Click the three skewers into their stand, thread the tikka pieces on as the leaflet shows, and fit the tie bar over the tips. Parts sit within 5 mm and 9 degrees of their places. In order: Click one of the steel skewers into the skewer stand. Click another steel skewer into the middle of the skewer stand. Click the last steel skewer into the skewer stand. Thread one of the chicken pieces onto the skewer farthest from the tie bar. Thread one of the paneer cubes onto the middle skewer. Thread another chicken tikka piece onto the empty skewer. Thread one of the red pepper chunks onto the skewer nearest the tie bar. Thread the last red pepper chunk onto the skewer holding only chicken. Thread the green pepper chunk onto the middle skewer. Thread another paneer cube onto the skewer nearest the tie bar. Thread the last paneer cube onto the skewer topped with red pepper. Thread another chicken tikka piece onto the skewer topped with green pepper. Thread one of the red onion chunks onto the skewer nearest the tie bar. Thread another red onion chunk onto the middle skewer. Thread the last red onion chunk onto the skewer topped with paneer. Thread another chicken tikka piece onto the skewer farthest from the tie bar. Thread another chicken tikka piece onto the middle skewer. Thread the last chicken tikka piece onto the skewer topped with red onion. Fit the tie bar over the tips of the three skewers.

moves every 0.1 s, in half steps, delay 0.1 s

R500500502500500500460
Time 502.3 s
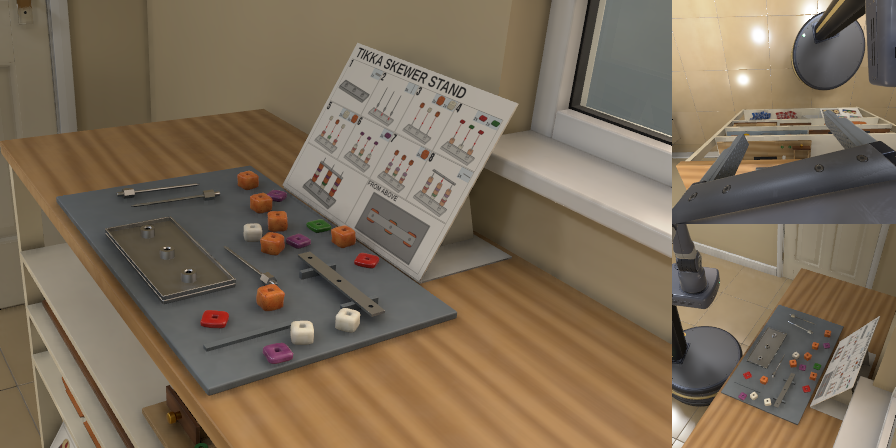C524 R384581426500600500425500567110e318500475

R503502516502506500460
R507508537504512497460
R513514565503520495460
R517518584505530495460
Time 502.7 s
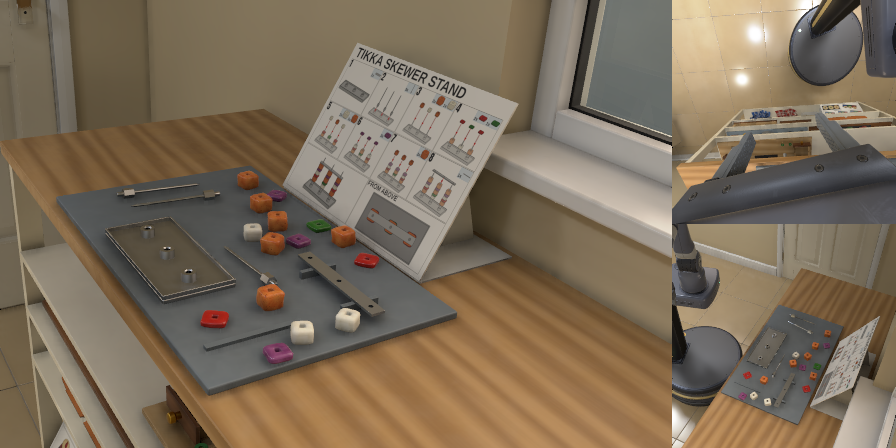C524 R386583434502600501432500573079e317500477

R519520598507534493460
R520522602506534491460
R519522598505534491463
R520524600505536491500
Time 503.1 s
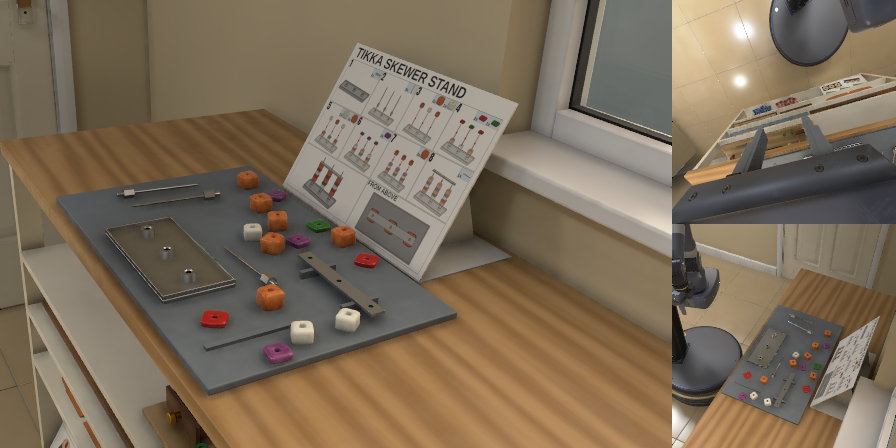C524 R390588455508600504452501588043e312499483

R520522600505534491500
R519520594505532491500
R520520588505532491500
R519520586504530489500
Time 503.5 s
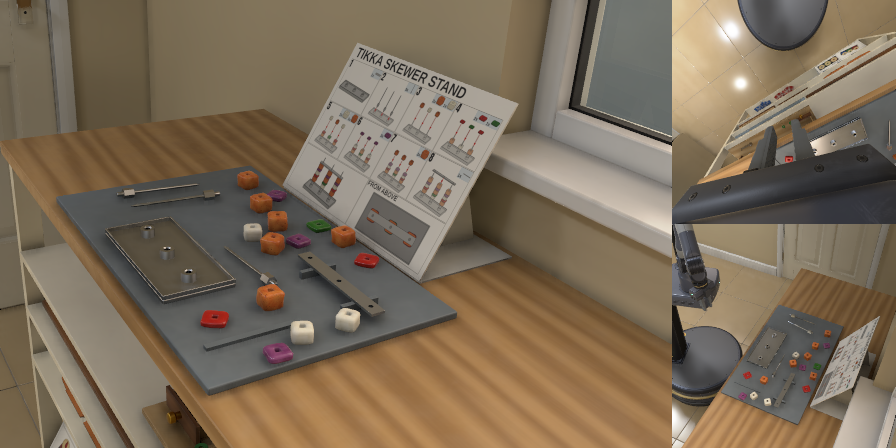C524 R394593476516599503476500597024e309498486

R515516576503526491500
R512512559501520494500
R509508537501514496500
R503504516
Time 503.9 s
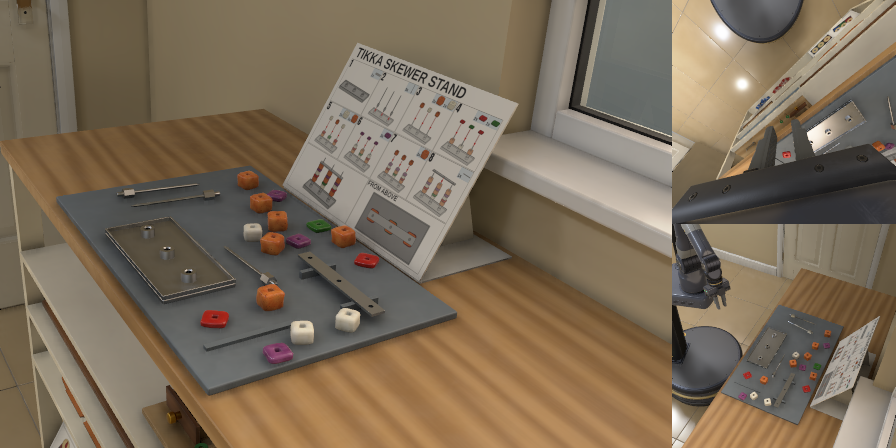C524 R397596489521598501492501600024e309498487

hold
hold
hold
B503497497
B509489489
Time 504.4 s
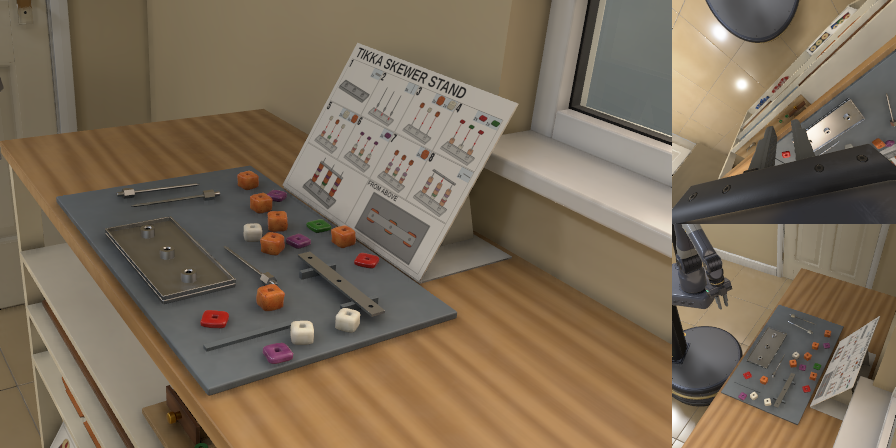C524 R397596490521598502492500600024e309498487

R504500499 B517477479
B525466469
B531458462
B534454457
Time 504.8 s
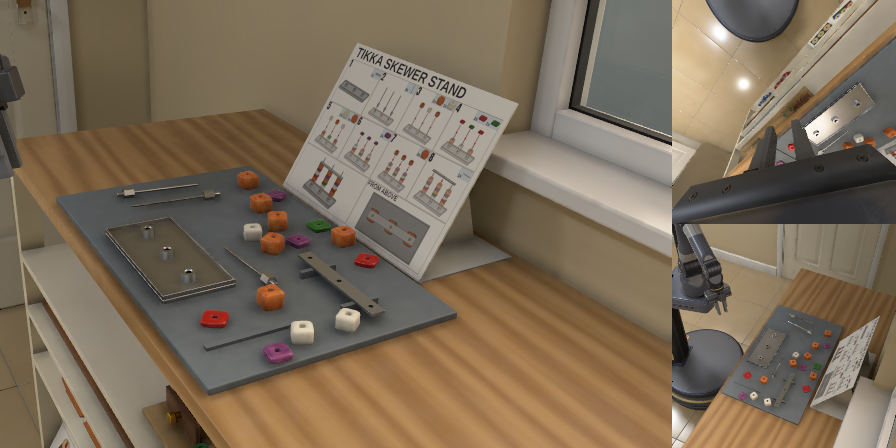C524 R412596481522598500500500600024e328498484

B535452455
B534453456
B532456459
B527464466
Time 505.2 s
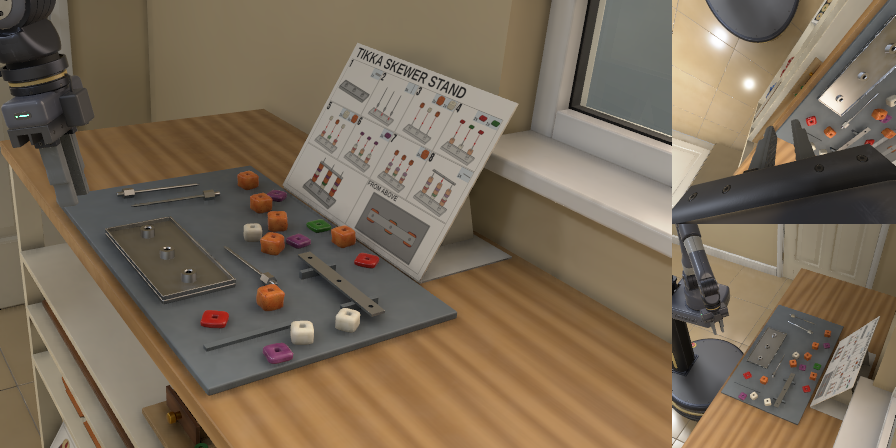C524 R434596464521598498511500599024e347498478

B520473475
B512484485
hold
hold
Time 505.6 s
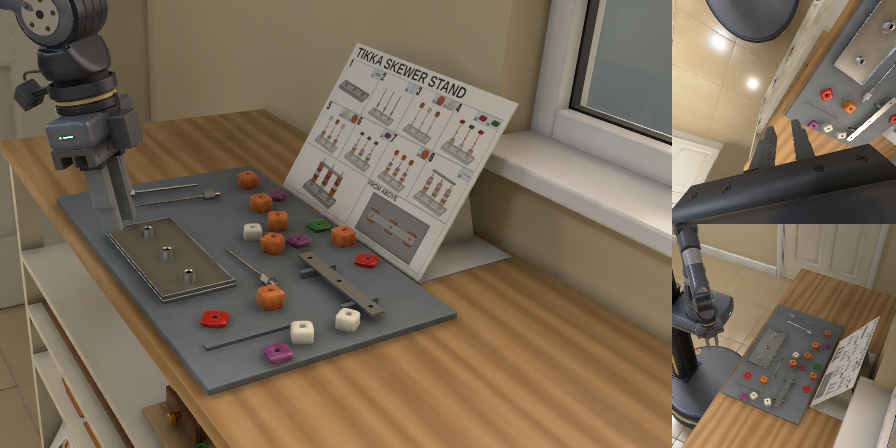C524 R448596451521598496519500598024e363498472

hold
hold
hold
hold
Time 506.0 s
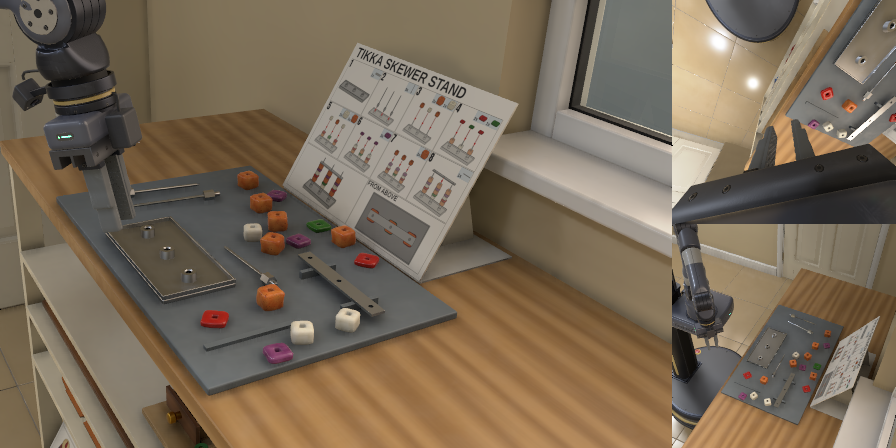C524 R447596452521598496519500598024e362498473

R517508517500506498500
R537518536499514496500
R554526551499520496500
R564530562497524494500
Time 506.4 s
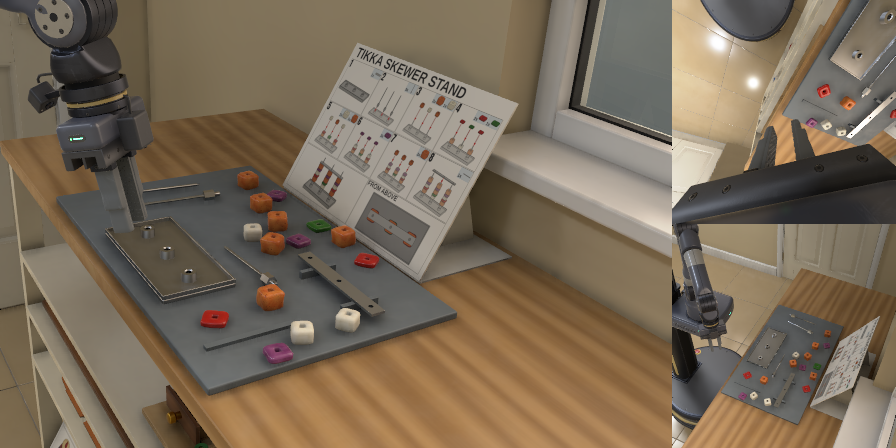C524 R453598457523597494526500597024e369499472

R569532567497524492500
R571534569497526492500
R569532567499526492500
R569534569499526492500
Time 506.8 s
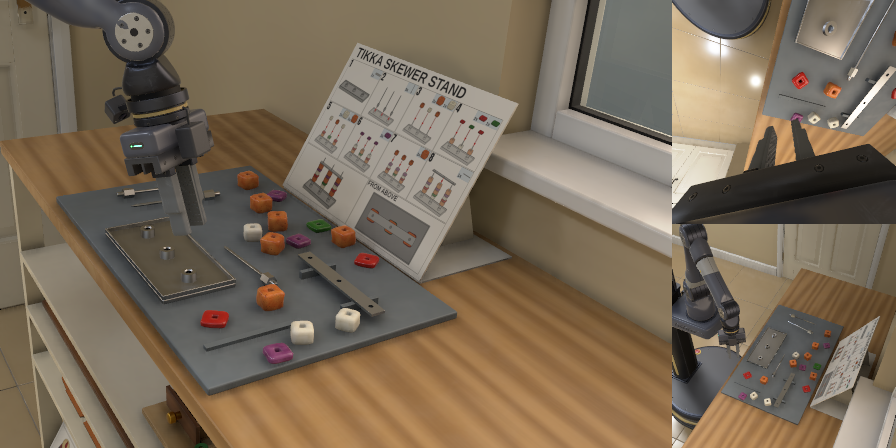C524 R468606472525596487544501590024e384503476

R567536571497528492500
R562538574495528493500
R551542580494530491500
R537544581494530491500
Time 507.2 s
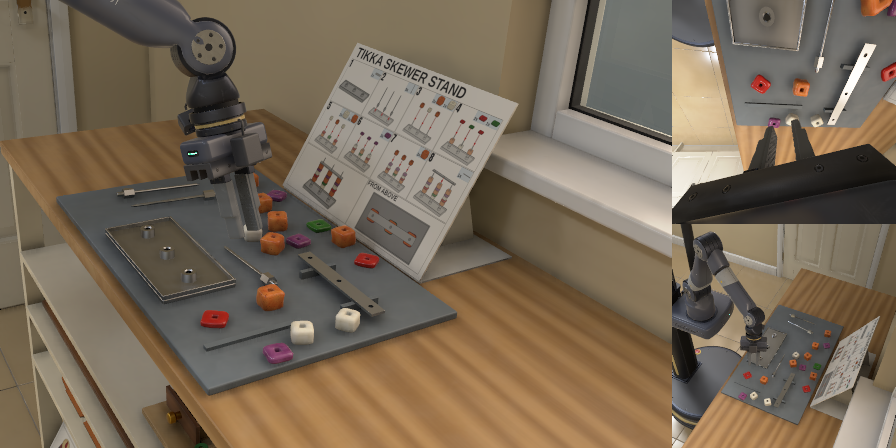C524 R482614488526594478562501579024e400511486

R519548584495532493500
R502548579495532493500
R489540563495526495500
R482530546497518496500
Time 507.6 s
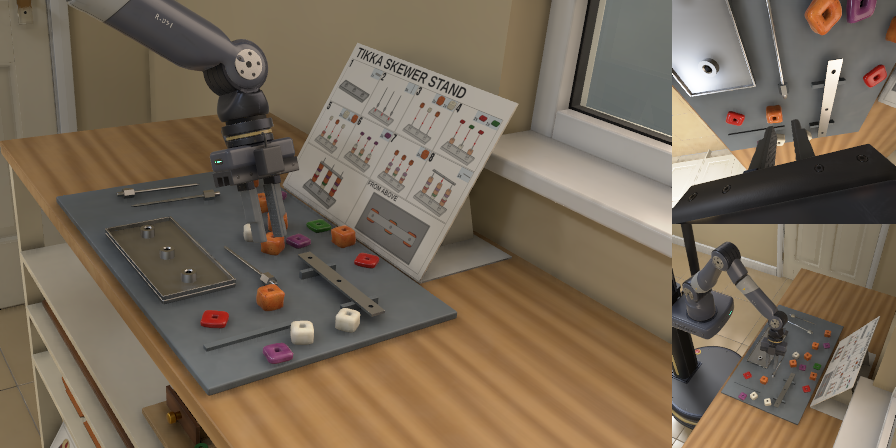C524 R485625506525591468578501562024e409520498

R486516525499510496500
R493504505500502498500
hold
hold
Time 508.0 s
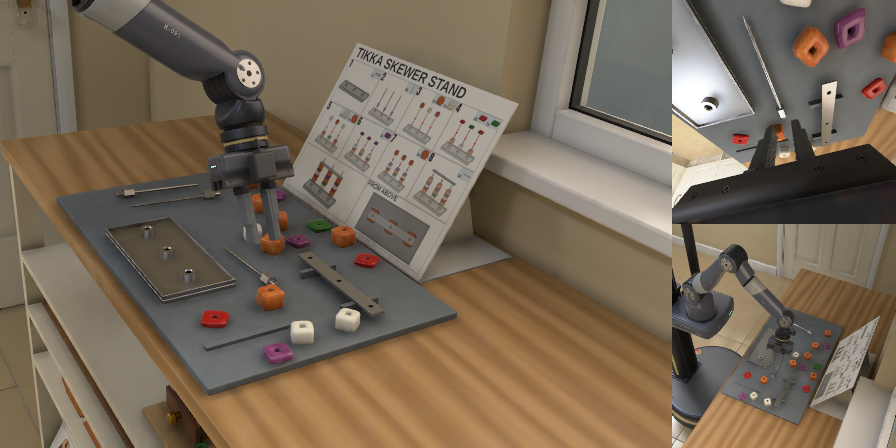C524 R482628511524590465582500557024e409521501

R500498498
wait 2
R499496496
hold
R498498498
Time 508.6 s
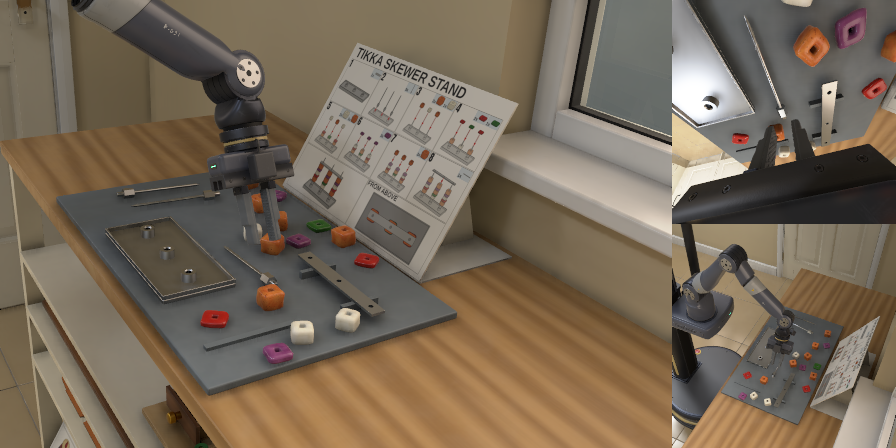C524 R483627510524591465582500557024e409521501

hold
hold
R496518503
R495540505
R495550505
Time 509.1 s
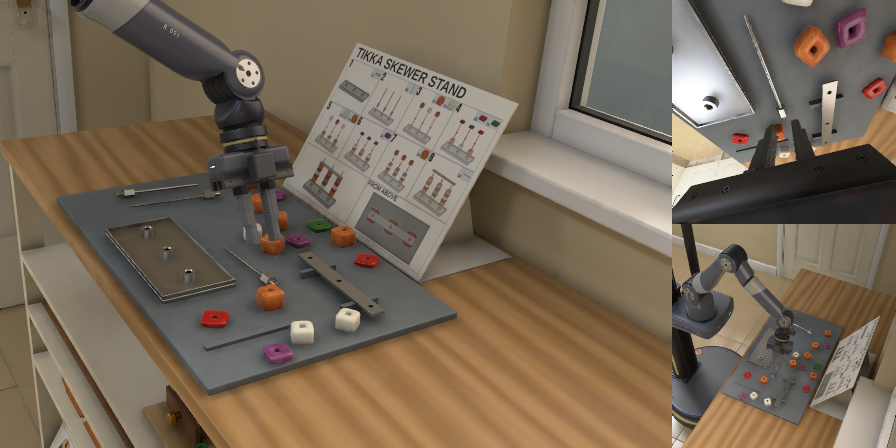C524 R482630511524591465582500557024e411522502

R496548503
R496540501
R498528498500500500476
R498516498
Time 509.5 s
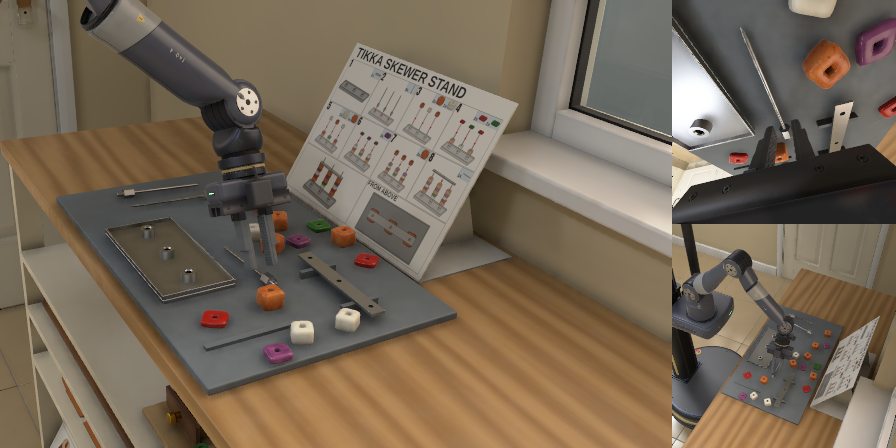C524 R481640512524591465582500557024e414527504

R498506498
hold
hold
hold
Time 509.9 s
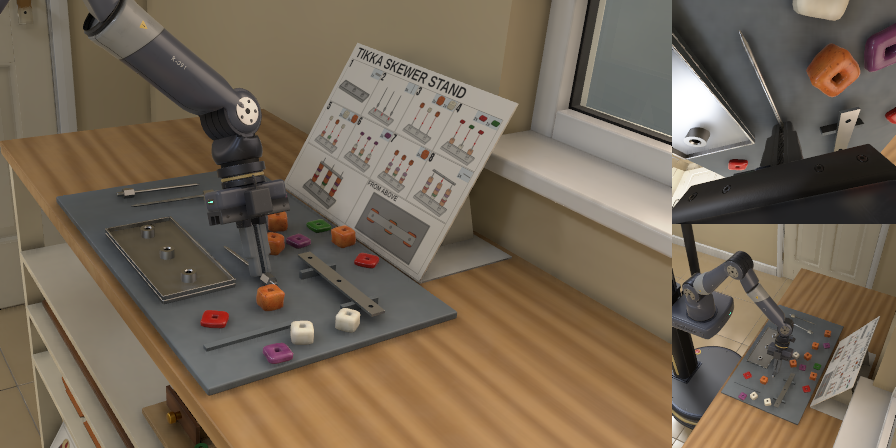C524 R481642512524591465582500557003e415527505

R500500498
hold
hold
R500474498
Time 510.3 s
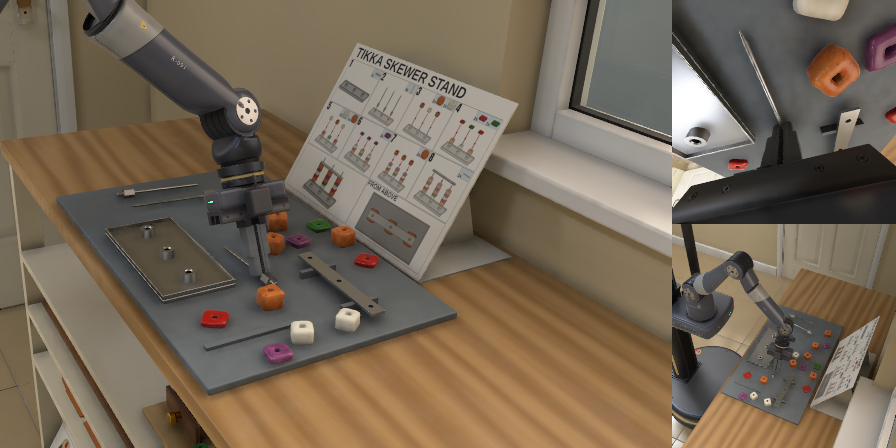C524 R481642512524591465582500557003e415527505

R498444498502500502500
R491418495509500506500
R486408492516500511500
R482410491525500518500
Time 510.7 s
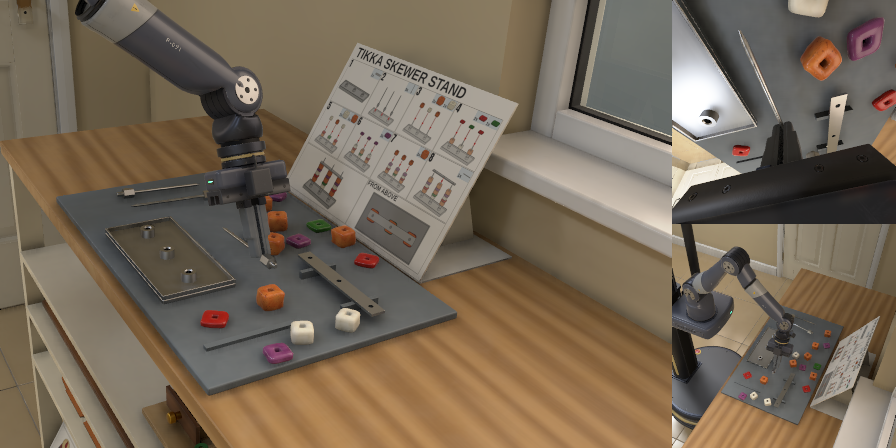C524 R481632512522592468582500557003e410522501

R478422490530498521500
R476428490532498523500
R476430490532500523500
R478428490530500523500
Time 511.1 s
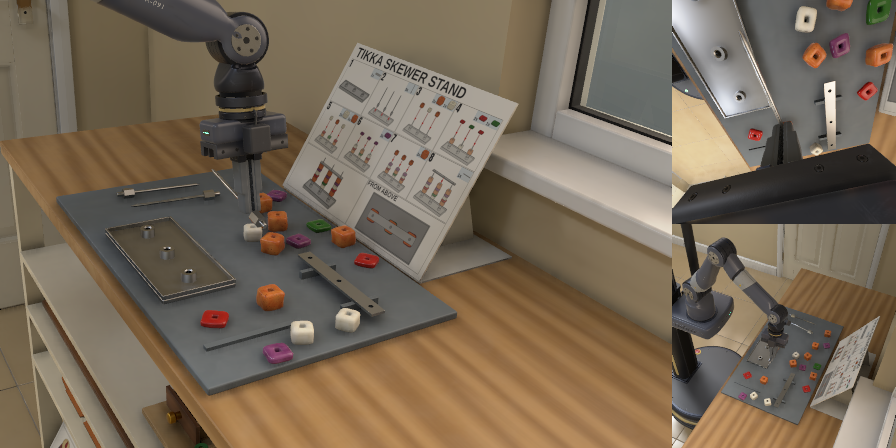C524 R476612509507599491581500558003e401512489

R478428488530500521500
R476438488532500521500
R476448488532500523500
R476458488532500523500
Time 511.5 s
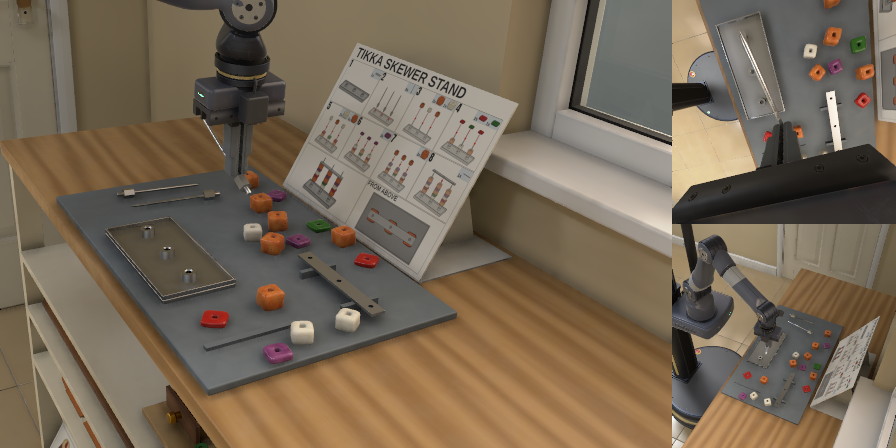C524 R471598507491599514581499558003e398509482

R476472488530500523500
R476490488530498523500
R476502488532498523500
R474516488532500523500
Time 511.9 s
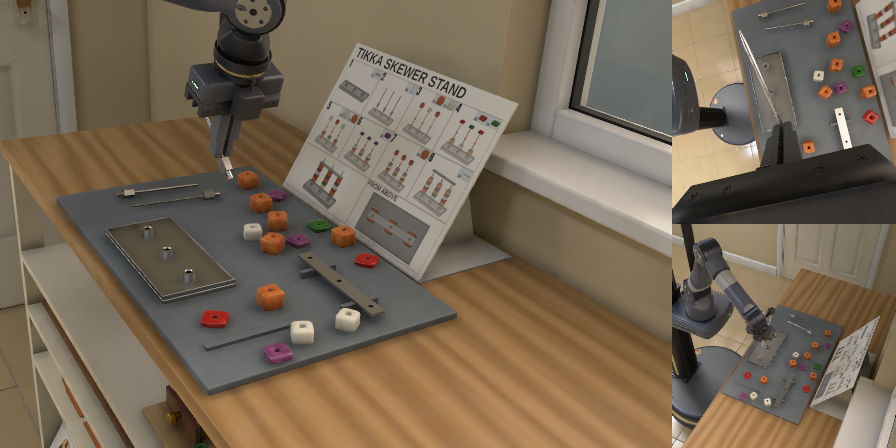C524 R466593504474590536581500559004e402511477

R474528488530500523500
R474544488530500523500
R473556486530500523500
R473562486530500523500
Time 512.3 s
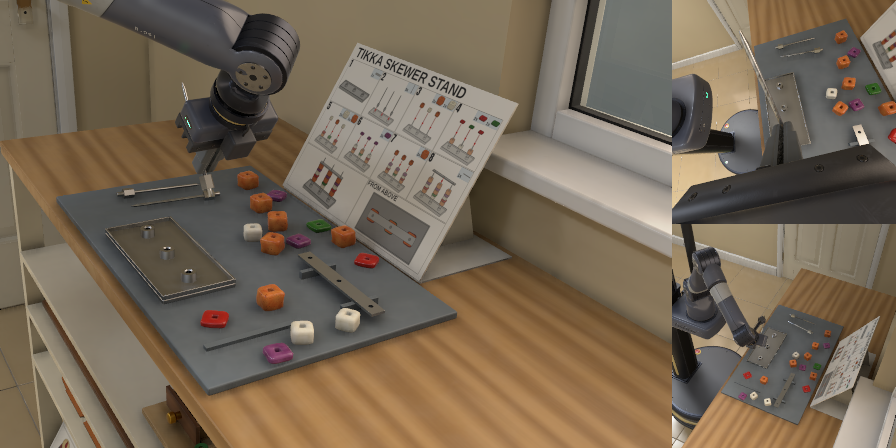C524 R460601502460573555581500559004e411517471

R473566486532500523500
R473568486530500521500
R476564488528500519500
R480552489524498518500
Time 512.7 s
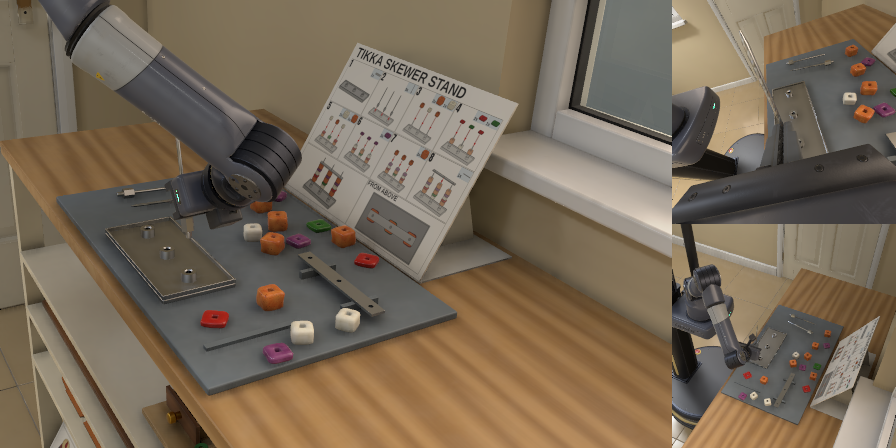C524 R455615499449551569581500559004e424530465

R484538493519498513500
R491520495509500506500
hold
R498498500
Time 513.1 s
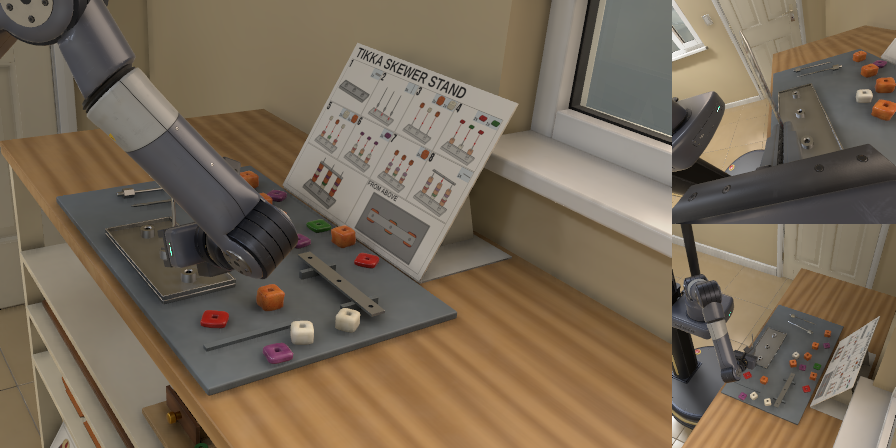C524 R452623497445538574580500559004e428537462

hold
hold
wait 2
R496500501
hold
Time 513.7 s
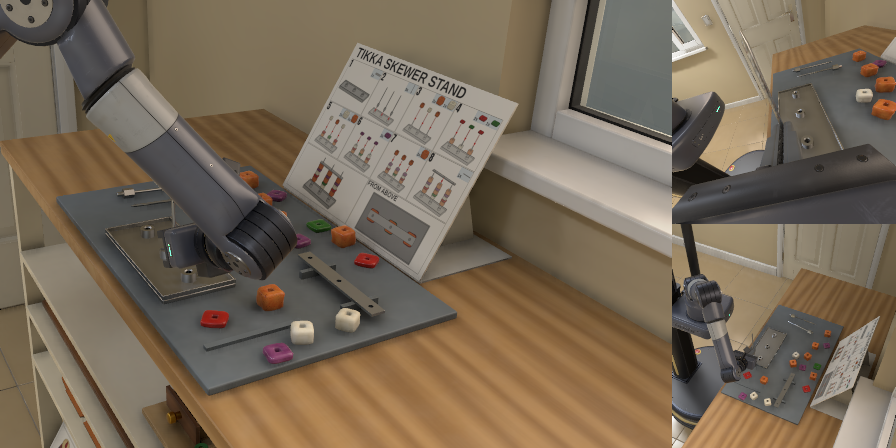C524 R452623497445539574580500559004e428536462

hold
hold
R507506517
R514516532
R514522536
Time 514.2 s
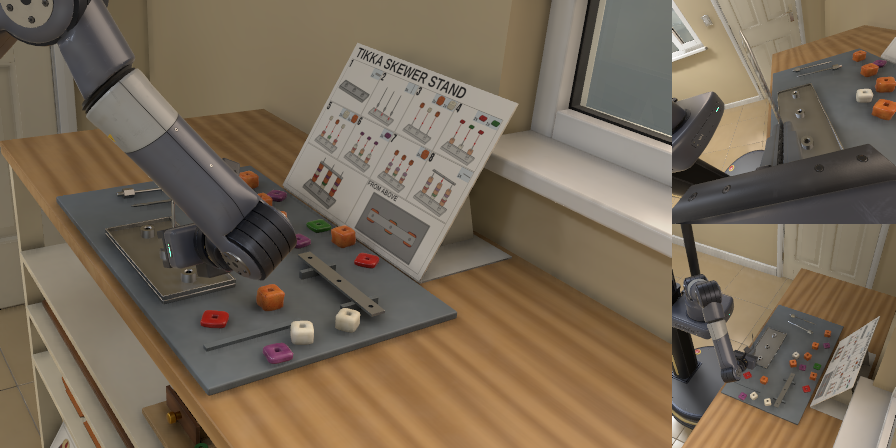C524 R453624500445539574580500559004e430538464

R513520528502500500500
R507516515
R501516504
R498516500
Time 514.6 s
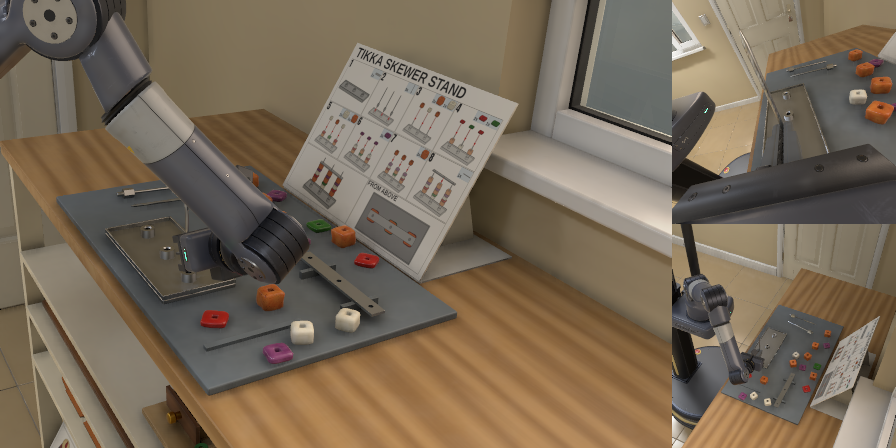C524 R455628505445538574580500560004e433542466

R498518500
R498518500
R498516498
R498516500
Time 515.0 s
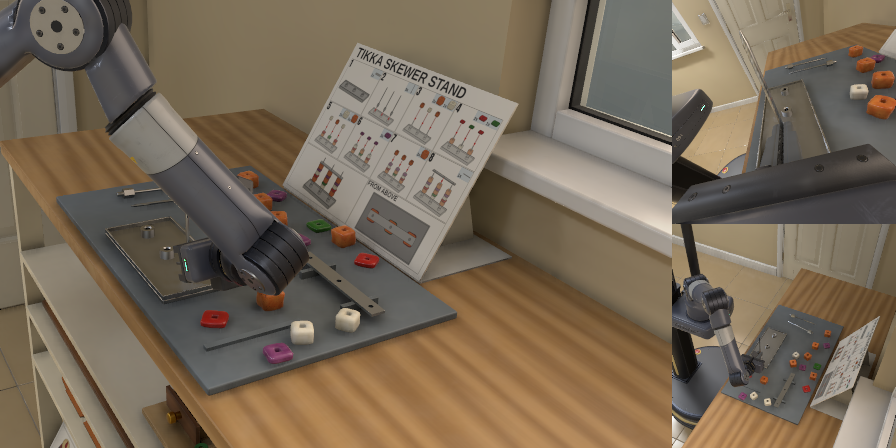C524 R455631505445537575580500560004e434544466

R498514500496500499500
R498514500
hold
R498512500
R498502500
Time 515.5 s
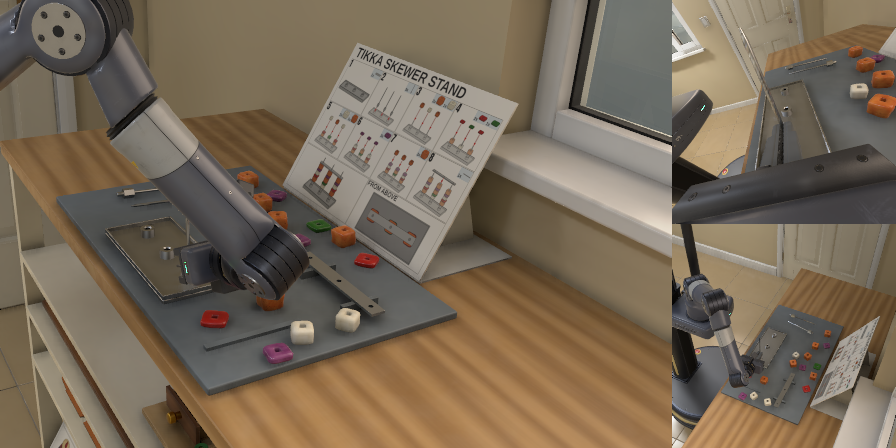C524 R456631505444536575580500560004e434545466

R498494500
hold
R498492500
hold
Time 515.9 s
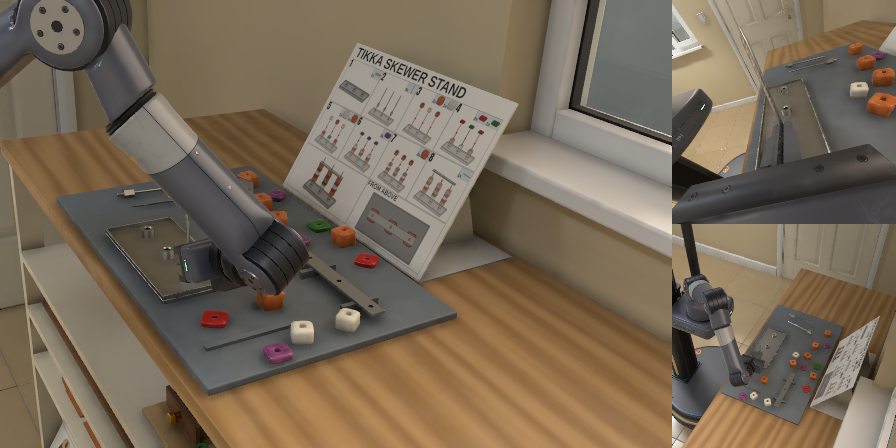C524 R456631505445538574580501560004e433543466

hold
R498496498
R498500498502500500518
hold
